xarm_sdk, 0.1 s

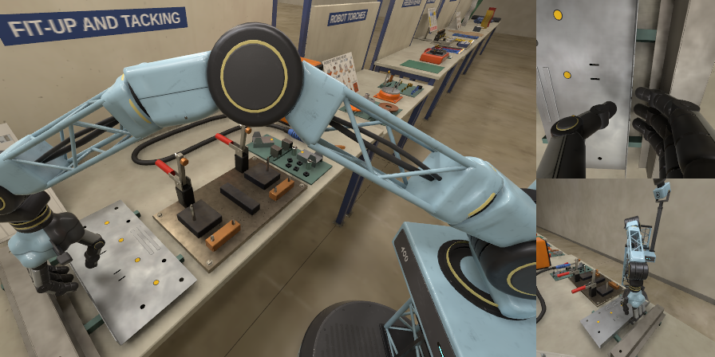R 930 18 863, -1 0 -100, 58 82 -1, 28, tips 0 -27 176, 30 24 178, 0 24 178, -30 24 178. Base. Camera 472 284 1433, 4 -77 -64, -99 -10 5
arm.set_servo_cartesian([930.4, 17.6, 863.4, -179.5, -0.3, 144.7])
arm.set_gripper_position(155)
arm.move_thumb(0.0, -27.2, 175.7)
arm.move_index(30.3, 23.8, 178.4)
arm.move_middle(0.0, 23.9, 178.4)
arm.move_ring(-30.3, 23.9, 178.4)
base.move(0.0, 0.0, 0.0)

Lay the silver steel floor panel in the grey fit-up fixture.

arm.set_servo_cartesian([927.9, 16.2, 850.2, -177.9, -0.4, 144.7])
arm.set_gripper_position(100)
arm.move_thumb(0.0, -22.2, 175.7)
arm.move_index(30.3, 17.8, 178.4)
arm.move_middle(0.0, 17.9, 178.4)
arm.move_ring(-30.3, 17.9, 178.4)
